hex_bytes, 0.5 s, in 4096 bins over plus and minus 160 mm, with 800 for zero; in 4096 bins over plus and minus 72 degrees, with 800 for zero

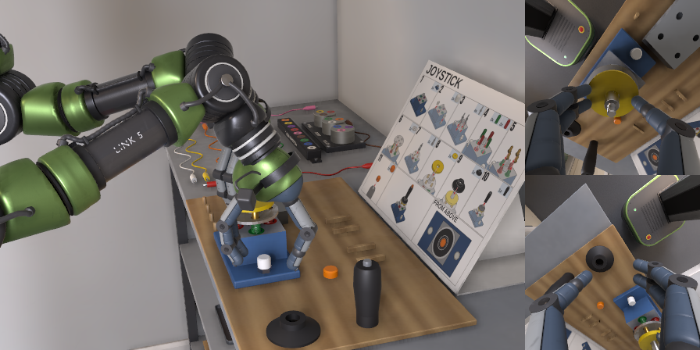R -21 459 851, -7 100 2, -96 -7 27, 57, tips 0 -38 146, 12 37 146, -12 37 147. L -46 467 1092, -1 100 -1, 67 1 74, 56, tips 0 36 145, 12 -37 146, -12 -37 146. Base. Camera 601, -2 37 93, 100 6 0

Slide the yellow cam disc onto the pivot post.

75E6E5A6E8228037EF8AB8008008008008008008008008007FD7F77FE8018017F175F8008D381580075E80B80075780D800800800
